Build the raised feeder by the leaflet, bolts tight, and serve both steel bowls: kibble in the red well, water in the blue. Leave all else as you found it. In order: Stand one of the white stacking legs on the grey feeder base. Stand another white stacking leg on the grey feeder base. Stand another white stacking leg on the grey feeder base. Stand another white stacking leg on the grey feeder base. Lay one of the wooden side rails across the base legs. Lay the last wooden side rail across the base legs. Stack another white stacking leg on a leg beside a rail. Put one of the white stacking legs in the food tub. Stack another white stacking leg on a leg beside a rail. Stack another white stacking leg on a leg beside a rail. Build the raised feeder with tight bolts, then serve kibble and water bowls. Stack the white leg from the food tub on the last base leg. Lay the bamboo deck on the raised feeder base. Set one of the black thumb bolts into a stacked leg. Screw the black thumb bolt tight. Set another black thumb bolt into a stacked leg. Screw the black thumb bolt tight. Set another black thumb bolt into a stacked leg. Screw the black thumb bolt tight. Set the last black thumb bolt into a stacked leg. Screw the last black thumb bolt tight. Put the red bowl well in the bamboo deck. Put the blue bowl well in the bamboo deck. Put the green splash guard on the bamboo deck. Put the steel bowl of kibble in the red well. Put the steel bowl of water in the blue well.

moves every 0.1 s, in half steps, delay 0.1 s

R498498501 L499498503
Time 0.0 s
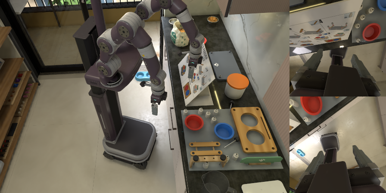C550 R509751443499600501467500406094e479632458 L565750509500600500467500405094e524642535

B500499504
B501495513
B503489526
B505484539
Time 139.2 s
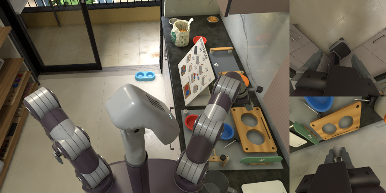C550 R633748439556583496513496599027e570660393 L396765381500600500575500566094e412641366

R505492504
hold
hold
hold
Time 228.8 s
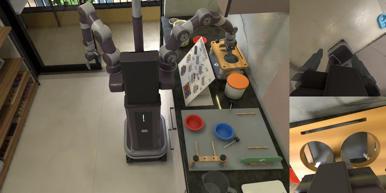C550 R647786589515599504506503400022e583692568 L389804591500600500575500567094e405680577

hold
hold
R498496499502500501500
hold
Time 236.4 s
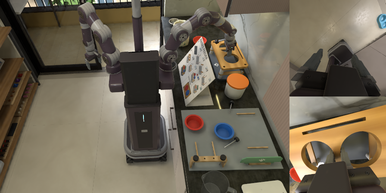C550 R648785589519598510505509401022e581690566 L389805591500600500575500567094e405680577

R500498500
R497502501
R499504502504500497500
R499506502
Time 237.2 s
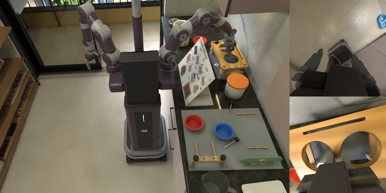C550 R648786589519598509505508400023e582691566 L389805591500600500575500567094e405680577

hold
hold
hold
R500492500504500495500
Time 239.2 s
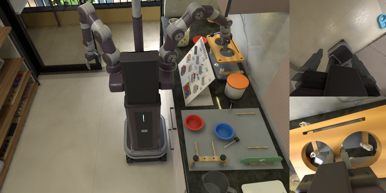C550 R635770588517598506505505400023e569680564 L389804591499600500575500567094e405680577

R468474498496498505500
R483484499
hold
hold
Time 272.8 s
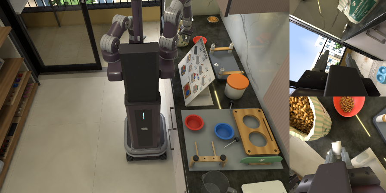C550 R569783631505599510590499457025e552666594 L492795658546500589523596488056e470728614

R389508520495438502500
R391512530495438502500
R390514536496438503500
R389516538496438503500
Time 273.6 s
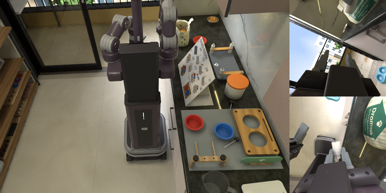C550 R524789643500600504590498543025e528670605 L492795658546500589523596488056e470727614

R423516561497442501500
R436518574497438501500
R451516581498438499500
R466512568501450498500
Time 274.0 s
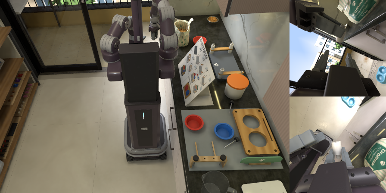C550 R509793657499600500564500577025e519678613 L492795658546500589523596488056e470727614

R477508549501464498500
R488504525502480501500
R497500507
hold
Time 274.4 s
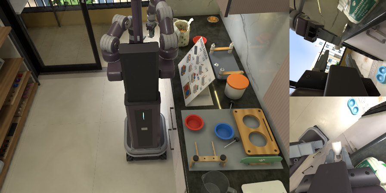C550 R505794666500600500545500589025e516686619 L492795658546500589524596488056e470727614

hold
hold
hold
L506498512
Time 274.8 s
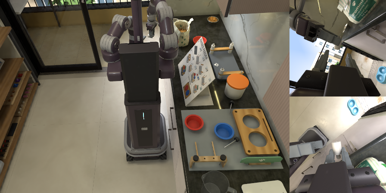C550 R505794666499600500545500589025e516686619 L492795658546500589524596488056e470727614

L513498524
L519496535
L519496540
L521496543
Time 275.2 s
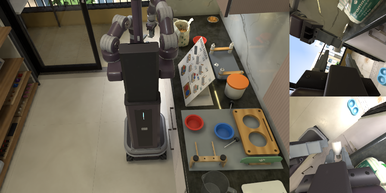C550 R505794666499600500545500589025e516686619 L495795664546500589524596488056e470727615

L521496541499500502500
L518496533
L513496524
L507498512
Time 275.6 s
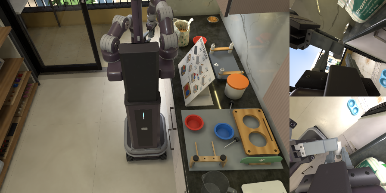C550 R505794666499600500545500589025e516686619 L499795672546500589523597488056e470726616

hold
hold
L499498497500500500460
L499498497500500500460
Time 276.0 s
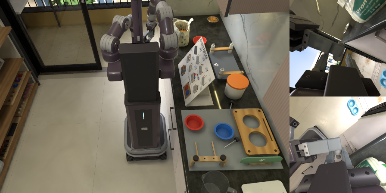C550 R505794666499600500545500589025e516686619 L500795673546500589523597488056e471726617

L498498499500500500460
L498498499500500500490
R499498497501500498500 L499498497500500500490
L499498497500500500490
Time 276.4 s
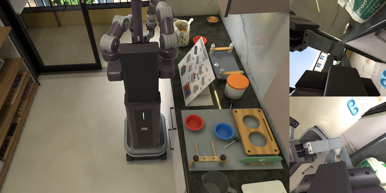C550 R505794666499600500545500589025e516686619 L500795673546500589523597488026e471726617

hold
hold
hold
hold
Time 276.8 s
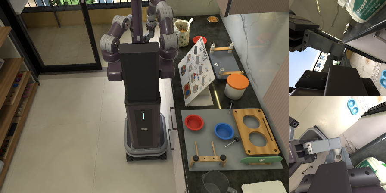C550 R505794666500600500545500589025e516686619 L500795673546500589523597488026e471726617

R501498498500500500521
R499494497
R498476499
R498456499
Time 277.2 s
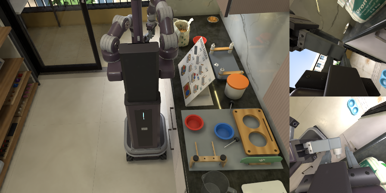C550 R505794665500600500545500589046e516685619 L500795673546500589523597488026e471726617

R496442500500506500500
R491440500501516503500 L499498497499500497500
R488454503503536504500 L498498499492500485500
R487470505504552506500 L498498499482500467500
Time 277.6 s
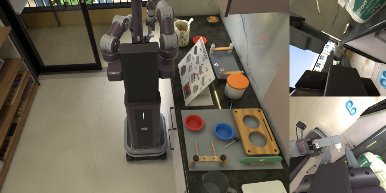C550 R504782666499600501553499585046e517679615 L500795673547500589525596487026e471726617

R487482505506558507500 L499498497470500446500
R488484507506560507500 L501498498463500429500
R486486507506560505500 L501498498458500420500
R486486507507556503500 L499498497457500418500
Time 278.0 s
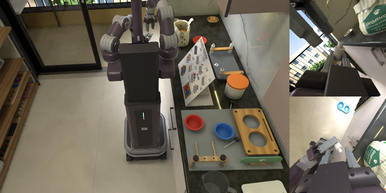C550 R501779668496600506583500555046e517676613 L500795674546500589562572468026e470726617

R488488506507544503500 L499498497456500419500
R492492503505532503500 L499498497459500423500
R496496500502518501500 L499498497467500440500
L498498499478500458500
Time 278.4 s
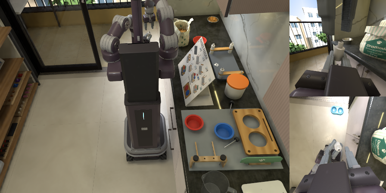C550 R499777669497599511596500528046e515675611 L500795673546500589588515454026e471726616

L500498500490500480500
hold
hold
hold
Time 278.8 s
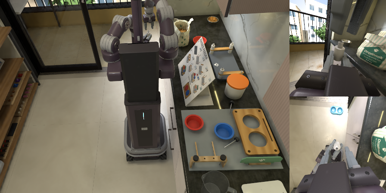C550 R499777669497599511596500527046e515675611 L500795674546500589589500454026e471726616

hold
hold
R500498496 L499496497
hold
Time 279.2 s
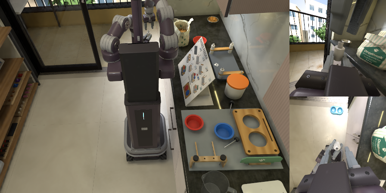C550 R499777669497599511596500527046e515675611 L500795674546500589589500454026e471726616

hold
hold
R499514497
R496530498
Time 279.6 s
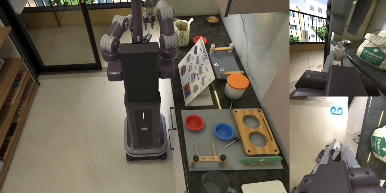C550 R499777669497599511596500527046e515674611 L500795673546500589589500454026e471726616

R494542499
R494544499502500501500
R496542498
R497532501
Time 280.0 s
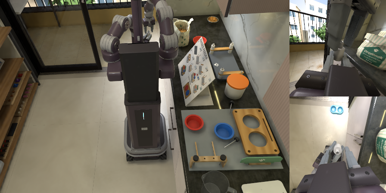C550 R498786669497599511596500527046e514679614 L500795673546500589589500454026e471726616

R497518501
hold
hold
R501496498500500500460
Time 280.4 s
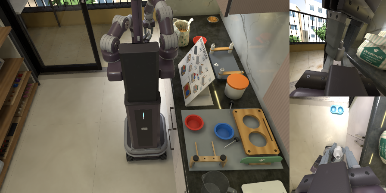C550 R498790669497599512596500527046e513683616 L500795673546500589589500454026e471726616

R501498498500500500460
R499498497500500500460
R499498497500500500490
R499498497500500500490
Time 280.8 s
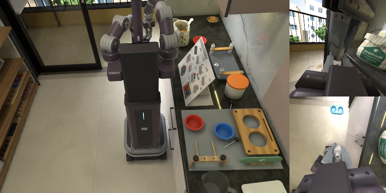C550 R498790669497599512596500527026e513682616 L500795673546500589589500454026e471726616

R499498497500500500490
hold
hold
hold
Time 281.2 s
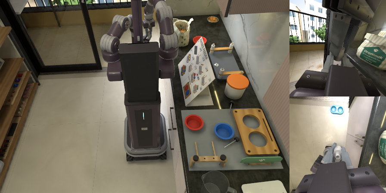C550 R498790669497599512596500527026e513682616 L500795673546500589589500454026e471726616

hold
L500498500500500500530
hold
hold
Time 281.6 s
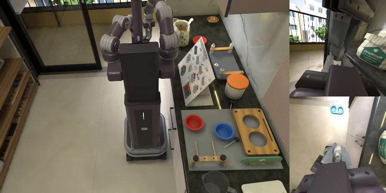C550 R498790670497599512596500527026e513682616 L500795673546500589589500454026e470726616

hold
hold
hold
L499498497
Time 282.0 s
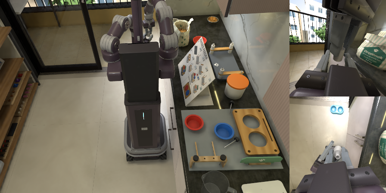C550 R498790669497599511596500527026e513682616 L500795674546500589589500454057e470726616

hold
R501486498
R501464498
R504444495
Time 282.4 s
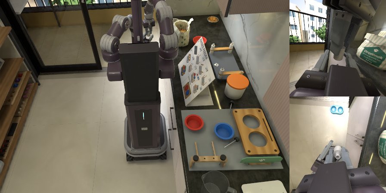C550 R498788669497599511596500527026e514682615 L500795674546500589589500454056e470726616

R512434488500502500500
R526438479
R540446472500498500500
R549454466
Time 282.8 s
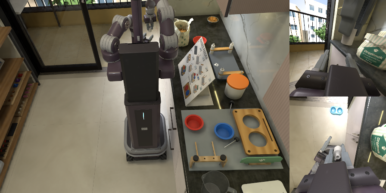C550 R502775667496599512596500527026e516673610 L500795673546500589589500454056e470726616

R553456463498498499500
R553458463
R553458463
R553458463
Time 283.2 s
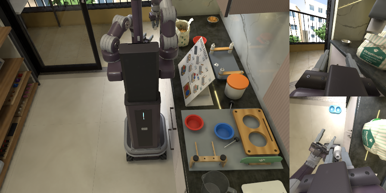C550 R513767660496599512596501528026e523665602 L500795673546500589589500454056e470726616

R551458462
R554460461
R556462462499502497500
R561470465499508497500
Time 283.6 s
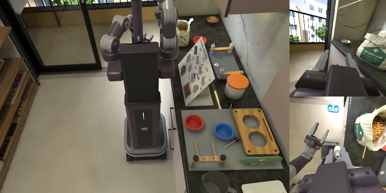C550 R524758653496599512596501528026e529658592 L500795673546500589589500454056e470726616

R565480466498516499500
R567492470498524499500
R570502474498532499500
R571512476499536497500
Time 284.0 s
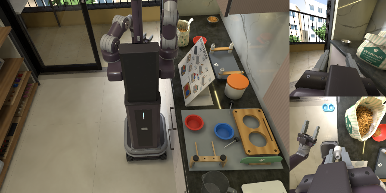C550 R538755647497599512599501515026e533654585 L500795673546500589589500454056e470726616

R572518479501538498500
R570522478501538498500
R570522478498538499500
R571522481499538497500
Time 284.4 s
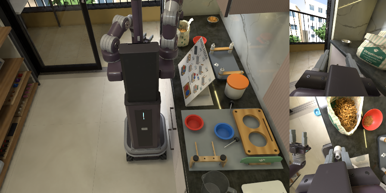C550 R553759643501599512599501488026e538655585 L500795673546500589589500454056e470726616

R570524482501536498500
R569524484501534498500
R571522485499532497500
R572522488499530497500
